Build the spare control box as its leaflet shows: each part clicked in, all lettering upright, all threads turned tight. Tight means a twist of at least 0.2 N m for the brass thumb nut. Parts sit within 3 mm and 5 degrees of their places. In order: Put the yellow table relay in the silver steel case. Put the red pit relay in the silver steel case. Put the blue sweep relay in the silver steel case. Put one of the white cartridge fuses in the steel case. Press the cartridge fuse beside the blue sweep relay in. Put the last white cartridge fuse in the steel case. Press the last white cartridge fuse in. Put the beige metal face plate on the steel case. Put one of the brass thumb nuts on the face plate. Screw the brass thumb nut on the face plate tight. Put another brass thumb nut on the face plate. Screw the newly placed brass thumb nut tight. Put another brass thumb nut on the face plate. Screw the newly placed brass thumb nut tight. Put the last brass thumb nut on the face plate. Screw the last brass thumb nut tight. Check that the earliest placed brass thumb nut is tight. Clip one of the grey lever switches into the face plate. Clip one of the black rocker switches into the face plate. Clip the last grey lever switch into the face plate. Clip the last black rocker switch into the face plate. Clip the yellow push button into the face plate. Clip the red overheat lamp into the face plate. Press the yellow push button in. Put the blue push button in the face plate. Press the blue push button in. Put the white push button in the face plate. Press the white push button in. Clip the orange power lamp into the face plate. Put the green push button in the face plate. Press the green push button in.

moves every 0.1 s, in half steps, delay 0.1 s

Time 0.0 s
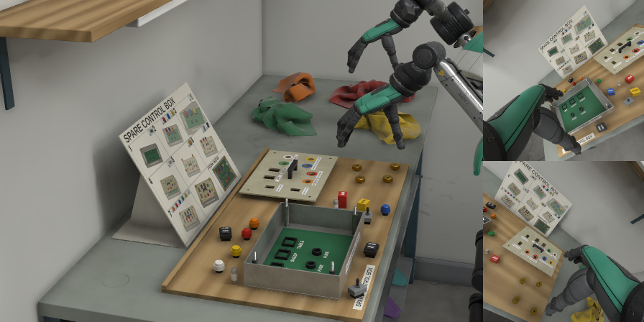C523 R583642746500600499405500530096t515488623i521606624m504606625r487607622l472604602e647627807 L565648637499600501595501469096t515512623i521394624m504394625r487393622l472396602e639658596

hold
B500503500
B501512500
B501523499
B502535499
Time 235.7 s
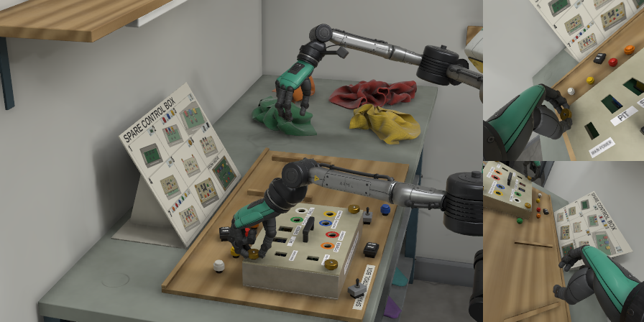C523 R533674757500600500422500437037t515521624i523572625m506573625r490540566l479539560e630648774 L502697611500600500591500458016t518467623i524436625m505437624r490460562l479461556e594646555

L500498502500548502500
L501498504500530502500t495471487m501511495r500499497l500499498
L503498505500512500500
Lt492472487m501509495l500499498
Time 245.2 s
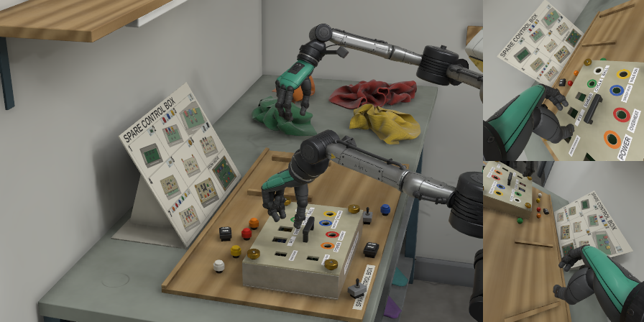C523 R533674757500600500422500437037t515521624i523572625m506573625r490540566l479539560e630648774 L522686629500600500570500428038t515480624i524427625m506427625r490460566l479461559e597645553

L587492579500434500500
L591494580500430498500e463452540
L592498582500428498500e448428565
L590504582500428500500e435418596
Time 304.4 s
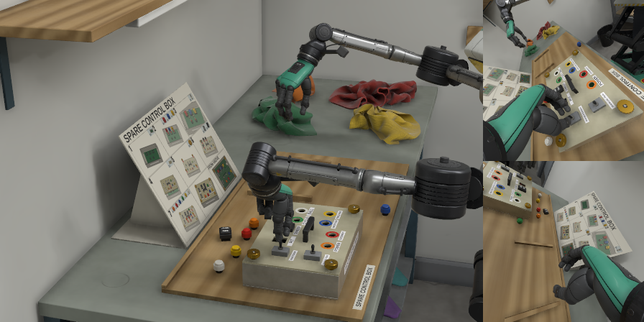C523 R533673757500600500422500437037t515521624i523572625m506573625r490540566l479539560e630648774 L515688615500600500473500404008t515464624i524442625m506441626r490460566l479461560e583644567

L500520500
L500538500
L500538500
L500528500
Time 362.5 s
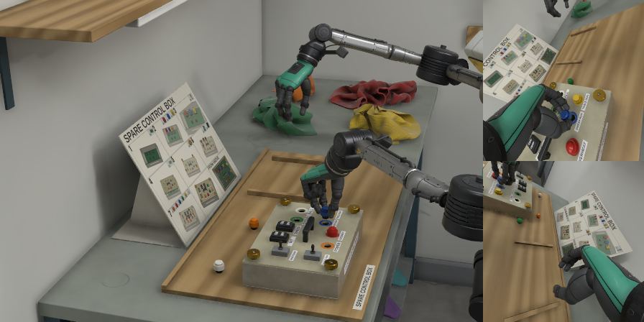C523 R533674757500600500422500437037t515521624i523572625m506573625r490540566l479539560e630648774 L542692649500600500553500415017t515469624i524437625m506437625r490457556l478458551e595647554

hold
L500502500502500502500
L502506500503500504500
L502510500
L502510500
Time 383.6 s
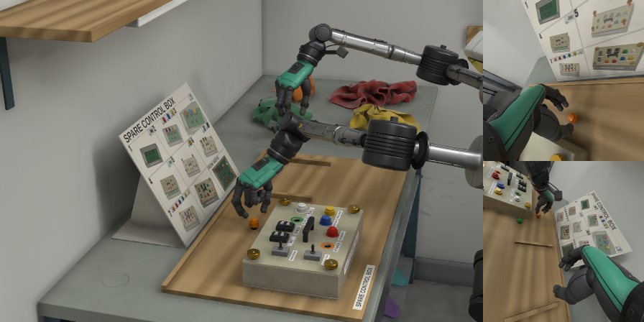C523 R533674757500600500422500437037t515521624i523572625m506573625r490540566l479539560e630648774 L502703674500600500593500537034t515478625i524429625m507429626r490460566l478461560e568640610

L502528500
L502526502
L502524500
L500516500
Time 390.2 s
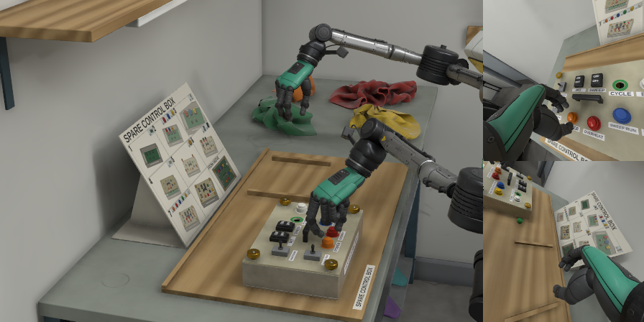C523 R533674757500600500422500437037t515521624i523572625m506573625r490540566l479539560e630648774 L541690623500600500593500537029t515475625i524431626m507432625r490460564l478461556e597643553

Lr500500502
Ll501500502
Ll501500502
hold
Lt500493499i500506499m500505500
hold
L502502500t500494500i500506500m500505500
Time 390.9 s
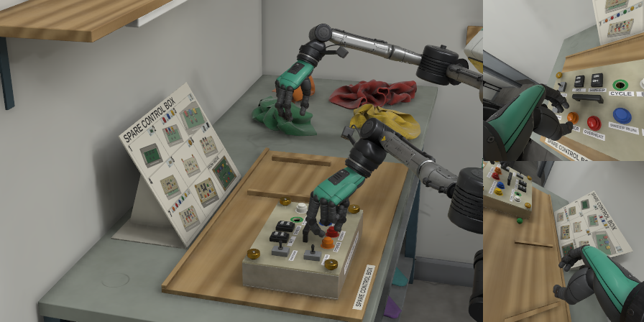C523 R533674757500600500422500437037t515521624i523572625m506573625r490540566l479539560e630648774 L541690623500600500593500537023t515472624i524434625m507434625r490460566l479461559e597644553

L502504500t500497500i500504500m500505500
L500506500t500497500i500504500m500505500
L500504500t500496500i500505500m500505500
L500502500t500496500i500504500m500504500
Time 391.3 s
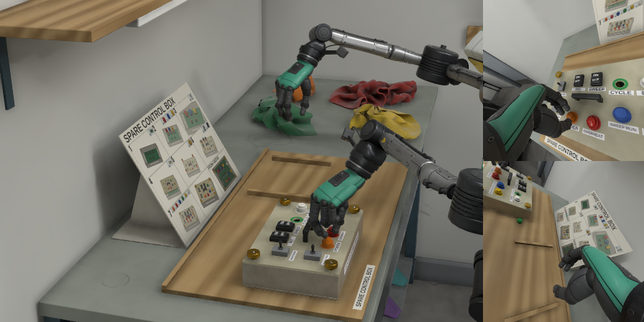C523 R533674757500600500422500437037t515521624i523572625m506573625r490540566l479539560e630648774 L541691623500600500593500537012t515467624i524440625m507441625r490460566l479461559e597644553

L500502500t500496500i500503500
L500504500t500492498i499504499m499504499r500500499
L500504500t500499500i500501500m500501500r501500500
L500508500t500495498i499503499m500503499r500500499
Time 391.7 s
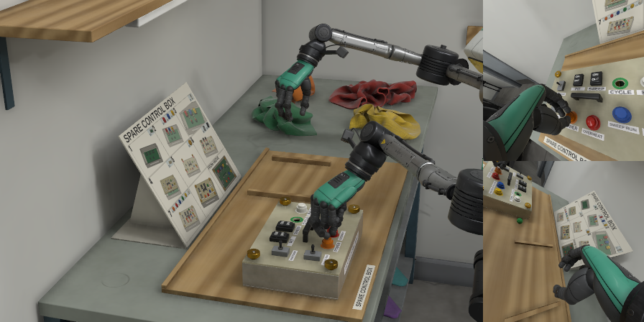C523 R533674757500600500422500437037t515521624i523572625m506573625r490540566l479539560e630648774 L541692623500600500593500537000t515460623i524445625m506445625r490460566l479461559e597644553

L502514500t500502501i500499501m500499501r500499500
L502520500r499500500
L502528502m500497501r500500501
L502532502m500495503
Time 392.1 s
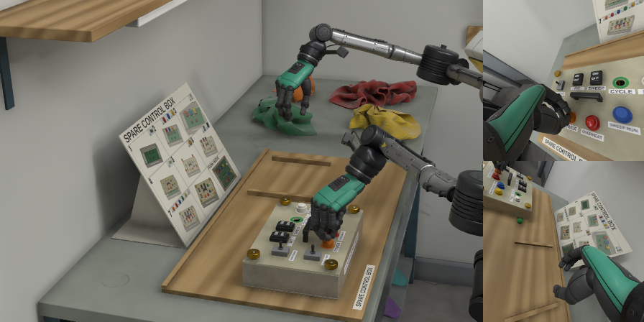C523 R534673757500600500422500437037t515521624i523572625m506573625r490540566l479539560e630648774 L540694623498600500593502537000t515461624i524444626m506447623r490460566l479461559e597645553

L504534501501500496500t500502501
L504534501m501495505
Lt500503501m501494506
L504526501
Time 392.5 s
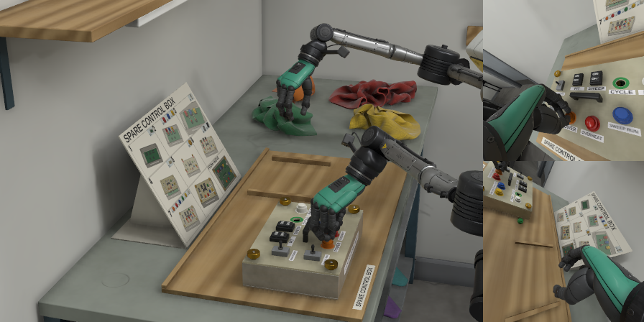C523 R534673757500600500422500437037t515521624i523572625m506573625r490540566l479539560e630648774 L540694623498600500593502537000t515461624i524444626m506447622r490460566l479461559e597645553

L504512501t500504501m501493507
L504498501m501492507
L502486502e502488502
L500482502t500499500
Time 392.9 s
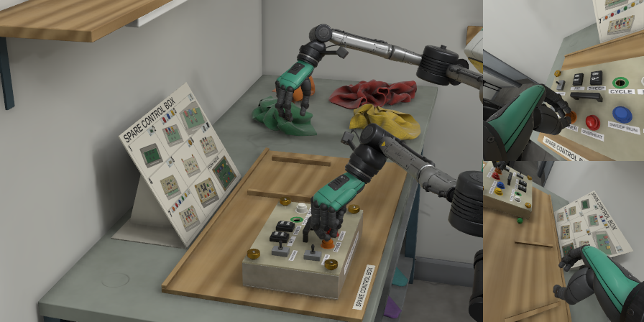C523 R533674757500600500422500437037t515521624i523572625m506573625r490540566l479539560e630648774 L541693623500600500593500537005t515464625i524444626m506444627r490460566l479461559e597645553

Lm500500499
L502494500m500504497
Lm499504497
hold
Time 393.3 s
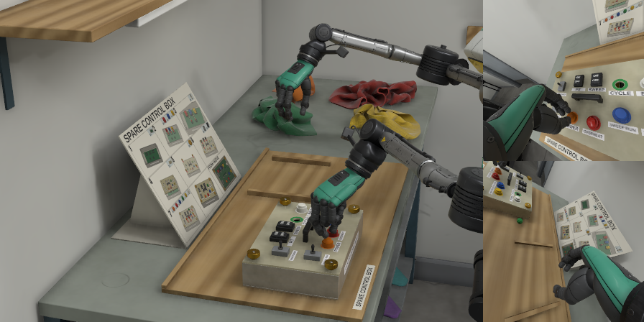C523 R533673757500600500422500437037t515521624i523572625m506573625r490540566l479539560e630648774 L541691623500600500593500537005t515463625i524444626m507442627r490460566l479461559e597643553

R500504492500502500500t500502500i500499500 L500494500t500504500i500496500m500497499
R500508480500508500500t500506499i500496499m500497499r500500499l500500499 L500482500t500510499i500490499m500491499
R500516457500518500500t500501500i500499500m500499500r500500501l501500500 L504462489500512500500t500512500i500487500m500488500
R500528429500528500500t500504500i500498500m500498500r500500499l500500499 L509446474498530500500m500491500
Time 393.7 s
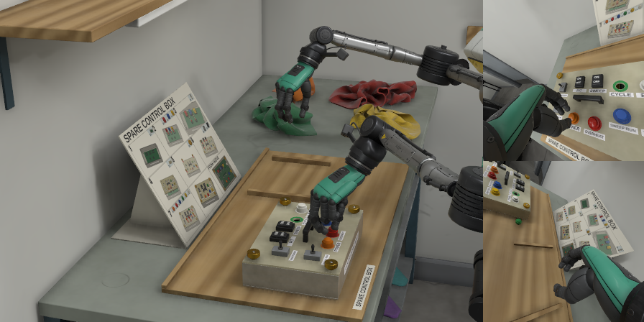C523 R533675754500600500419500441032t515524624i523570625m506571625r490540565l479539559e631648774 L541688623500600500593500536016t515469624i524438625m506437625r490460566l479461559e597643553

R499536404500536500500t500499500i500501500m500500501r500500501l500500501 L516442456500548500500t500505500
R499540392500542500500t500498500 L519448441500562500500i500499500
R498542386500544502500i500501500 L519462441500566500500
R498544386500544502500t500499501 L517474450500558500500
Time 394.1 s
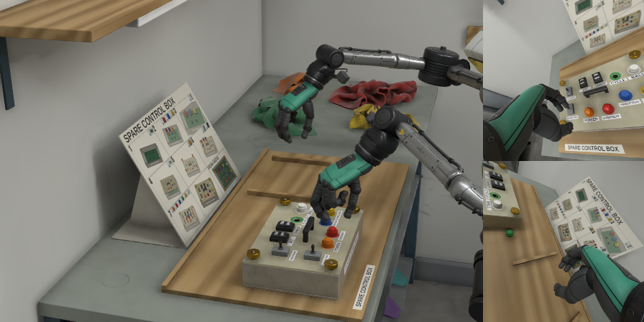C523 R532683733500600500406501465033t515523624i523571625m506571625r490540566l479539560e631649775 L544677613500600500600500499030t515475624i524431626m506431625r490460566l479461559e610653544

R498544388498546500500e458490461 L513484463500544500500
R499544390498546500500e449488449 L508490476500528500500
R499544390500544500500 L503496485500516500500
R499548390500544500500
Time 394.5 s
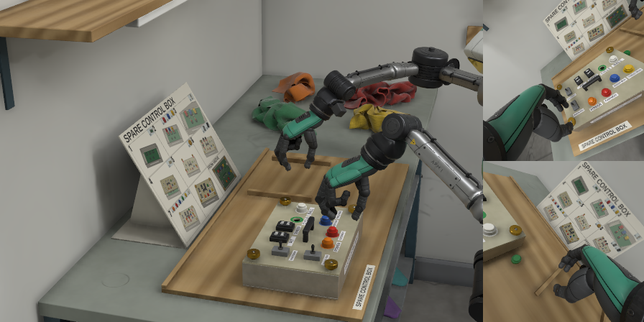C523 R532693709500600500400500498033t515523625i523571625m506571626r490540566l479539560e622648767 L547674606500600500595500470030t515476624i524431626m506431625r490460566l479461559e620663541

R498544398500542502500
R499540414500536502500e454506421
R500532439500526500500
R499522464498516500500
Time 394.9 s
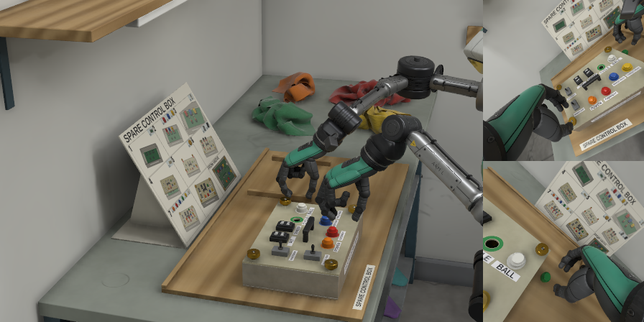C523 R531702688500600501403500526033t515523625i523571625m506571626r490540566l479539560e610649750 L546674605500600500595500469030t515476624i524431626m506431625r490460566l479461559e621663541

R501516484
R501508496500502500500
hold
R500498500
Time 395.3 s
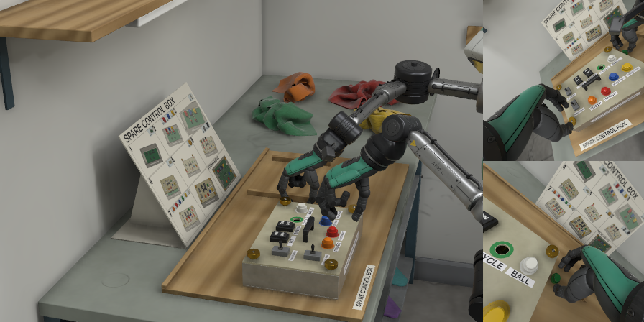C523 R531705685500600500405500531033t515523625i523571625m506571626r490540566l479539560e607651745 L547674605500600500595500469030t515476624i524431626m506431625r490460566l479461559e621663541

hold
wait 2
R498500502
hold
hold
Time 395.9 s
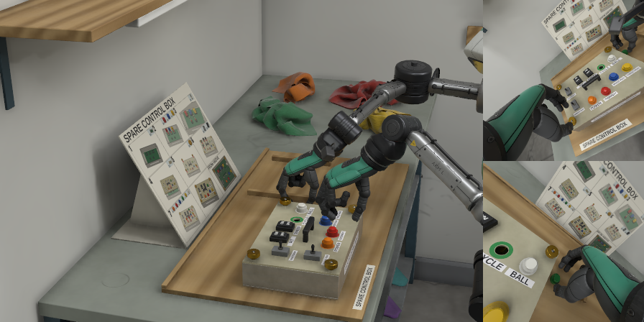C523 R531705685500600500405500531033t515523625i523571625m506571626r490540566l479539560e607650745 L547674605500600500595500469030t515476624i524431626m506431625r490460566l479461559e621663541

hold
R502508500
R502518502
R500524502
R500526500
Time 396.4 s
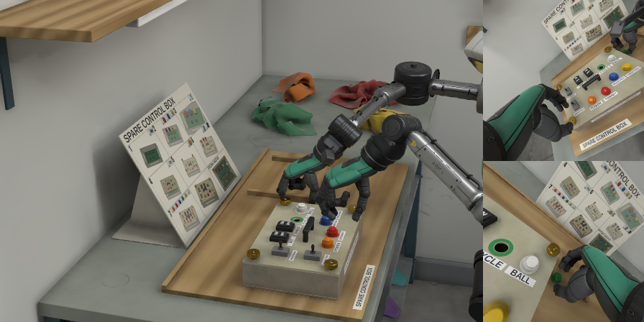C523 R531708685500600500405500531033t515523625i523571625m506571626r490540566l479539560e607652745 L547674605500600500595500469030t515476624i524431626m506431625r490460566l479461559e621663541

R502522500
R502514500
R500506500
hold
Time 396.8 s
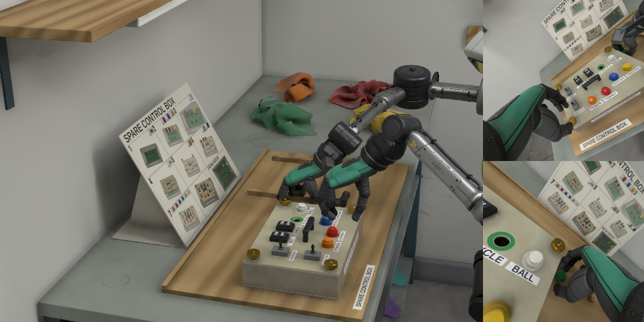C523 R531712685500600500405500531033t515523625i523571625m506571626r490540566l479539560e607654745 L547674605500600500595500469030t515476624i524431626m506431625r490460566l479461559e621663541

hold
Rt500504500i500498500m500497500
Rt500506500i500496500m500495500
Rt500506500i500496500m500494500
Rt500505500i500496500m500494500
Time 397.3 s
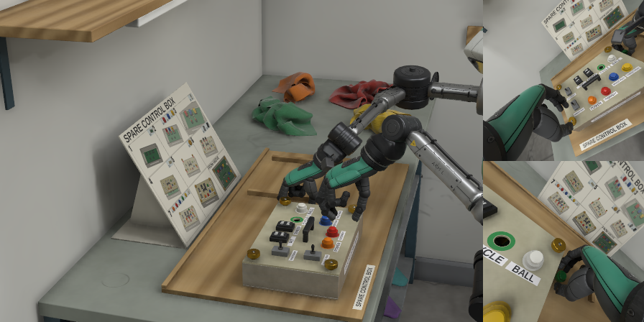C523 R531712685500600500405500531026t515527625i523568625m506567626r490540566l479539560e607654745 L547674605500600500595500469030t515476624i524431626m506431625r490460566l479461559e621663541

Rt500505500i500496500m500494500
Rt500505500i500496500m500494500
Rt500500499i500496500m500500499
Rt500504499i500499500m500497499
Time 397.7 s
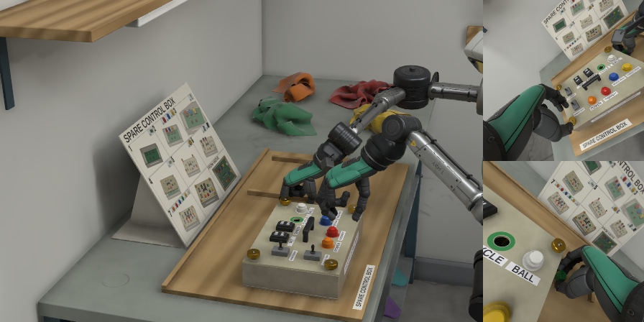C523 R531712685500600500405500531019t515530625i524564625m506563627r490540566l479539560e607654745 L547674605500600500595500469030t515476624i524431626m506431625r490460566l479461559e621663541

Rt501509498i500499499m500495498r500500499l500500499
Rt501513497i499497499m500493498r500500497l501500497
R500496500t501511497m500494498
R500484500r500500497l501501497
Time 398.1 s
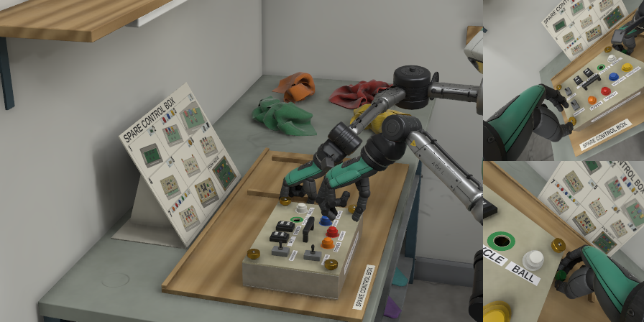C523 R531712685500600500405500531018t515531625i524564625m507563626r490540565l479539558e607654745 L547674605500600500595500469030t515476624i524431626m506431625r490460566l479461559e621663541

R500466500t500509498r500500497l501500497e502478502
R499436496500498500500r500500497e502466500
R499410486500496500500i500496499r500500497l500500498e500460492
R497406464500490500500e498460478
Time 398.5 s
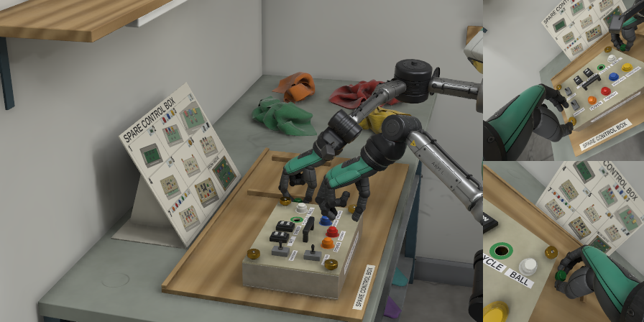C523 R530702685500600500405500530018t515531625i523564625m507563626r490540561l480539555e607650745 L547674605500600500595500469030t515476624i524431626m506431625r490460566l479461559e621663541

R494416440500482500500r500501497l500501498 L502498500
R493448414500472500500
R492484396500466500500
R491512402500468500500t500510497r499501499l500501499
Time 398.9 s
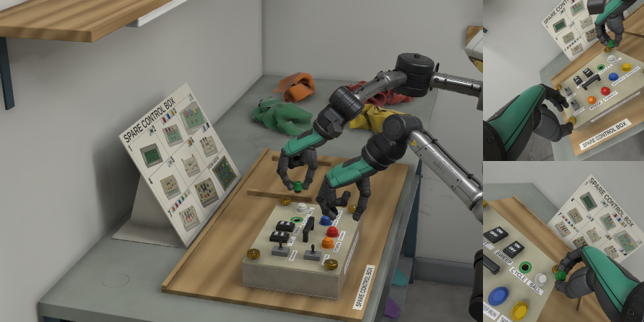C523 R529687670500600500401500514018t515531625i524564625m507563626r491541558l479540553e605643737 L547673605500600500595500469030t515476624i524431626m506431625r490460566l479461559e621663541

R495526422500474502500t500511497m499493497r499501499l500501499e488512447
R496526450498484502500t500512496i499495498
R499522476498492502500t501513496m499492497r500501499l500501499
R498512492t500511497i499496499m500493498
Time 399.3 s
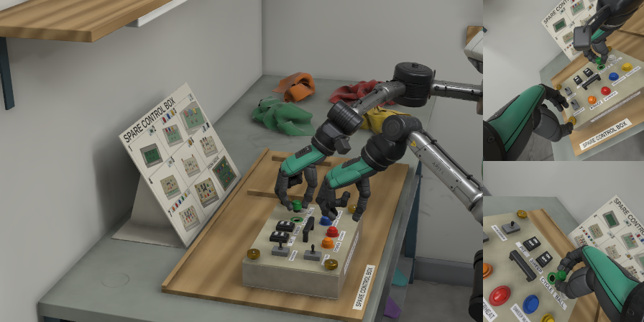C523 R527692655500600500400500498017t515531625i524563625m506563626r490541557l479541552e603646725 L547674605500600500595500469030t515476624i524431626m506431625r490460566l479461559e621663541

R500504498t500509498i499497500m500494498r500501499
hold
hold
R502504502500500502500
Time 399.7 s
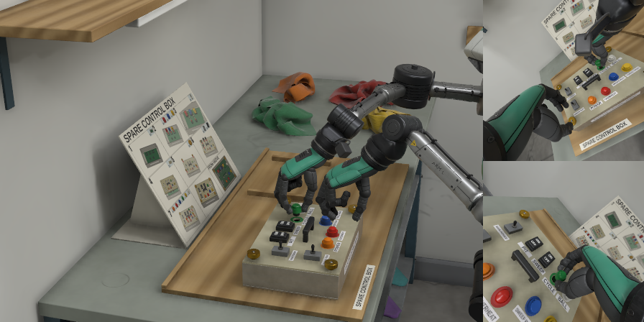C523 R527693654500600500400500497017t515531625i523564626m506563626r490542556l478542551e602647725 L547674605500600500595500469030t515476624i524431626m506431625r490460566l479461559e621663541

R504508501
R504508501500500502500
R502508500
R502508500
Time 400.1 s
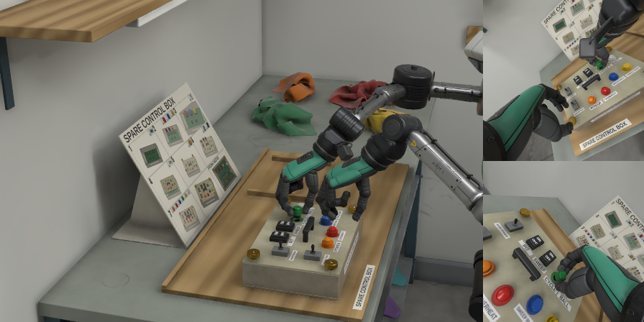C523 R528695654498600500400498497017t515531625i523564626m506563626r490542556l478542551e602648726 L547674605500600500595500469030t515476624i524431626m506431625r490460566l479461559e621663541

R502508500
R500508502
R500508502
R500508500
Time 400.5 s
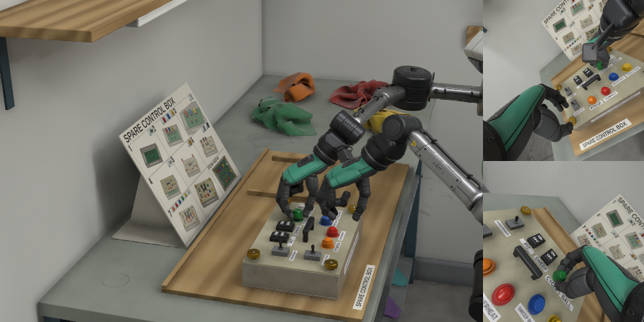C523 R528697655498600500400498497017t515531625i523564626m506563626r490542556l478542551e602648726 L547674605500600500595500469030t515476624i524431626m506431625r490460566l479461559e621663541

hold
R500504500t500510497i500496498
hold
hold
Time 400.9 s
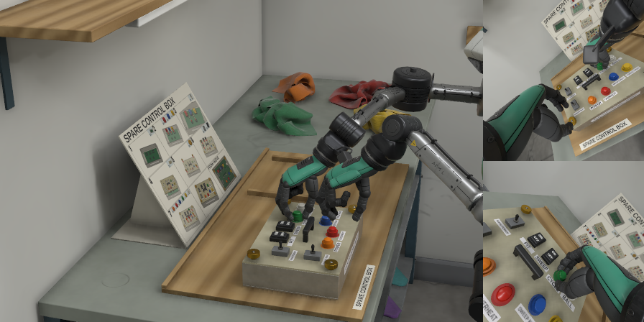C523 R528698654498600500400498497017t515531625i524564625m506563626r490542556l478542551e602649726 L547674605500600500595500469030t515476624i524431626m506431625r490460566l479461559e621663541

Rt500509497
Rt500507498i499497499m500495498
Rt500502500i500499500m500498500
Rt500499500i500501500m500501500
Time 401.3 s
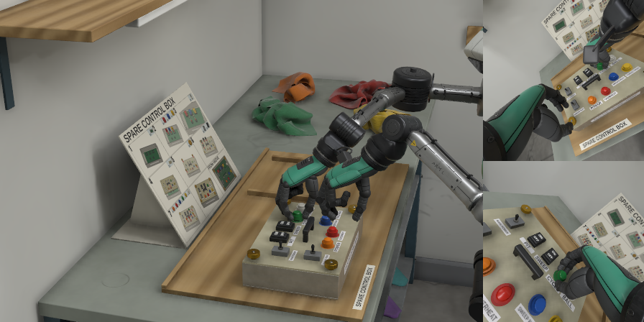C523 R528698655498600500400498497017t515531625i524564625m506563626r490542556l478542551e602649726 L547674605500600500595500469030t515476624i524431626m506431625r490460566l479461559e621663541

Rt500499500i500501500m500501500
Rt500498500i500502500m500502500
Rt500498500i500503500m500502500
Rt500493500i500506500m500507499r500499501l500499501
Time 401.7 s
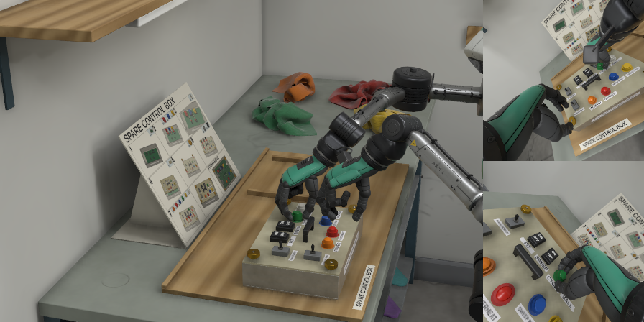C523 R528698655498600500400498497021t515530625i524566625m506565627r490542556l478542551e602649726 L547674605500600500595500469030t515476624i524431626m506431625r490460566l479461559e621663541

Rt500493500m500506499r500497503l500500503
Rt500493500i500502500m500503499r500499506l501498505
Ri500499501r500499505l500499503
Rm500499500l501498504
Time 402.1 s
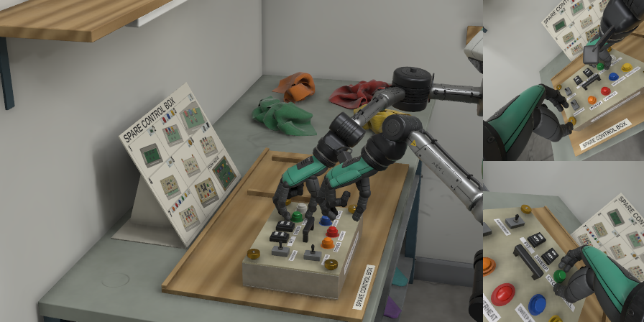C523 R528698654498600500400498497033t515523624i524571625m506571625r490540561l478540555e602649726 L547674605500600500595500469030t515476624i524431626m506431625r490460566l479461559e621663541

Ri500499500r500500502
R500496500m500499500r500500502l501499503
R500492500t500500499r500500502l500500502
R500488500t500502500r500500502
R500482500r500500502
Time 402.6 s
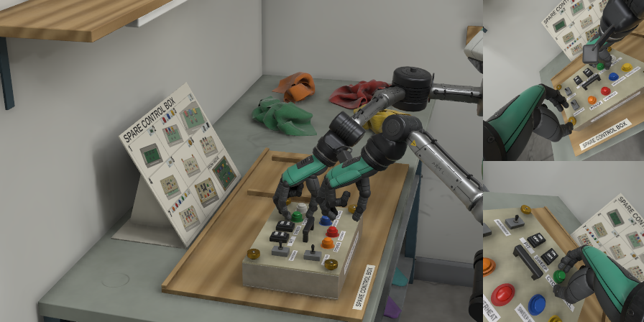C523 R528697654498600500400498497033t515522624i524569625m506570625r490540564l479539559e602649726 L547674605500600500595500469030t515476624i524431626m506431625r490460566l479461559e621663541

R498476500t500502500
R492476500
R484478499t500501500
R477488496500500498500
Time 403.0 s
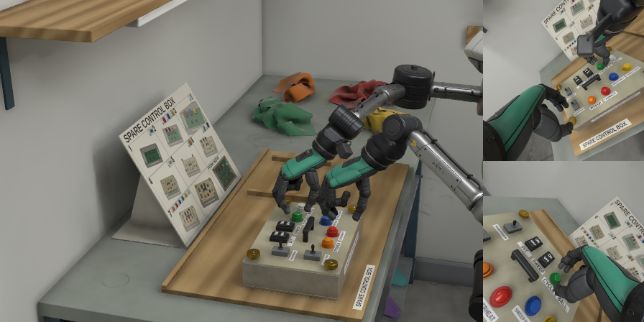C523 R527693655498600500400498497031t515524624i524569625m506569625r490540566l479539559e602647725 L547674605500600500595500469030t515476624i524431626m506431625r490460566l479461559e621663541

R473496497
R482500500500500498500
R490500500
hold
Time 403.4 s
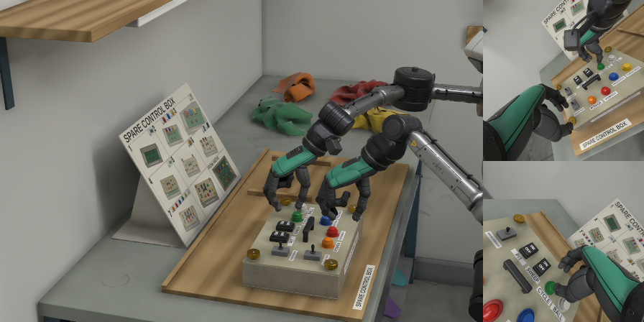C523 R522691654500600500400500497030t515524624i524569625m506569625r490540566l479539559e602648721 L547674605500600500595500469030t515476624i524431626m506431625r490460566l479461559e621663541

hold
hold
R500504500
R500508500
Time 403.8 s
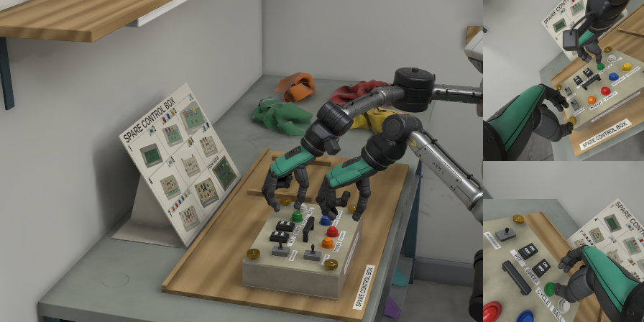C523 R522691654500600500400500497030t515524624i524569625m506569625r490540566l479539559e602648720 L547674605500600500595500469030t515476624i524431626m506431625r490460566l479461559e621663541

R500510500
R500508500e500498500
R500510500e500500500
R500514502e500502502
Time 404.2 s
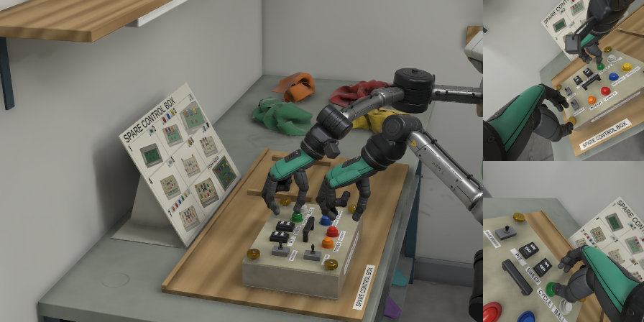C523 R521694654500600500400500497030t515524624i524569625m506569625r490540566l479539559e602648720 L547674605500600500595500469030t515476624i524431626m506431625r490460566l479461559e621663541

R500520502
R498526500
R496526501
Rt500498501
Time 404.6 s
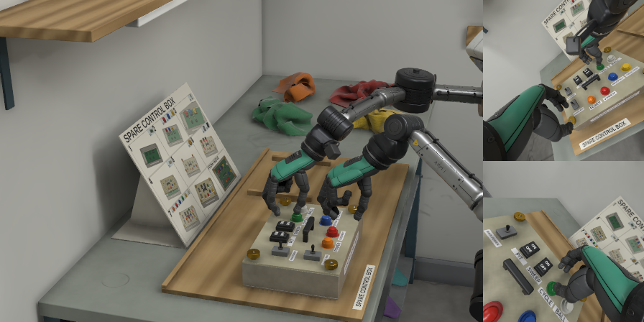C523 R522694654500600499400500497029t515525624i524569625m506569625r490540566l479539559e602648720 L547673605500600500595501469030t515476624i524431626m506431625r490460566l479461559e621663541

hold
hold
R496532501
R496538501
R498540502t500498502
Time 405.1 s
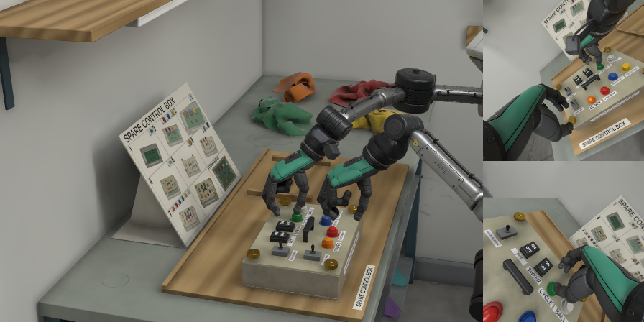C523 R522694654500600499400500497030t515525624i524569625m506569625r490540566l479539559e602649720 L547673605500600500595500469030t515476624i524431626m506431625r490460566l479461559e621663541

R496536503
R496524503t501496502
R496510501
R496492501t500495502
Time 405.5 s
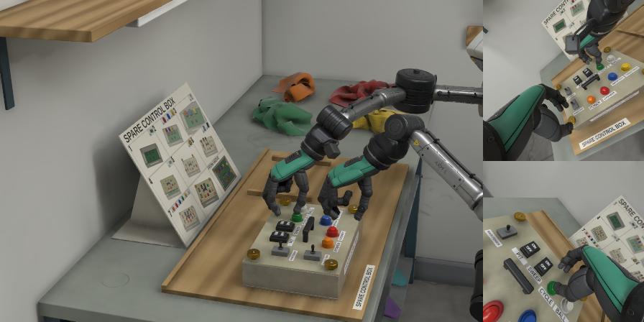C523 R522694654501600499400501497028t515527624i524569625m506569625r490540566l479539559e602649720 L548673605500600500595500469030t515476624i524431626m506431625r490460566l479461559e621663541

R500478500t500495501
R502476502t500498500
Rt500502499
hold
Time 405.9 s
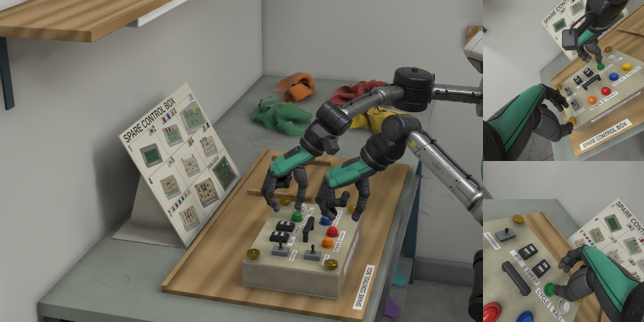C523 R521691654500600500400500497033t515522626i524569625m506569625r490540566l479539559e602647720 L547674605500600500595500469030t515476624i524431626m506431625r490460566l479461559e621663541

Rt500502499
hold
hold
R502484502t500495500i500505500m500505500
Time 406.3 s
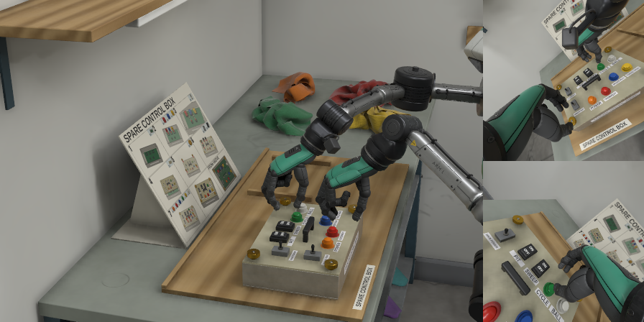C523 R521691654500600500400500497030t515524624i524569625m506569625r490540566l479539559e602647720 L547673605500600500595500469030t515476624i524431626m506431625r490460566l479461559e621663541

R504470511500498500500t500490500i500510500m500510500
R508460541500496500500
R515456575500494498500e513476575
R520458600500494498500e521478596
